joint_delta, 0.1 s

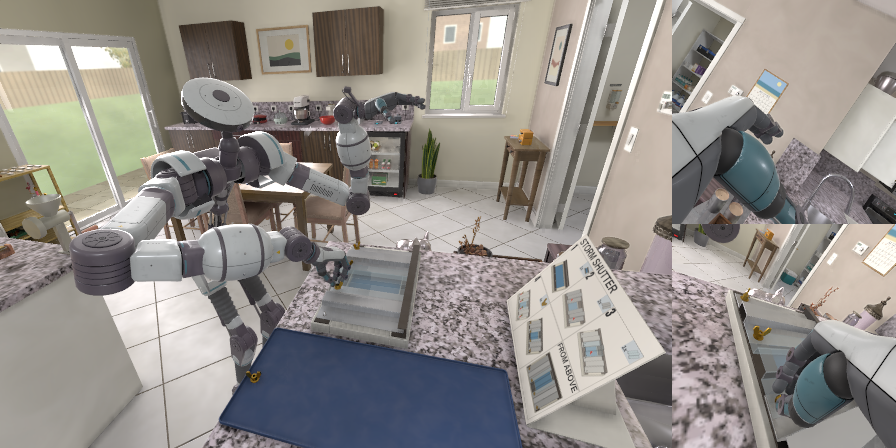R joints 115 54 -104 121 85 -33 -2, 598 -49 70, 5 14 -99, 36 92 15, 3, tips 17 46 152, 32 65 152, 9 74 155. L joints 72 33 8 135 17 -95 83, 652 373 564, 90 -35 -24, -42 -85 -33, 119, tips 21 14 152, 30 -130 154, 6 -130 154. Torso joints 480. Base. Camera 1141 -798 731, -52 74 -44, 83 56 -5

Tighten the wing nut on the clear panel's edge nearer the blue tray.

R440506563543275440769497t507515496i500500501m499490495 L499500500499500501500500 B500500500
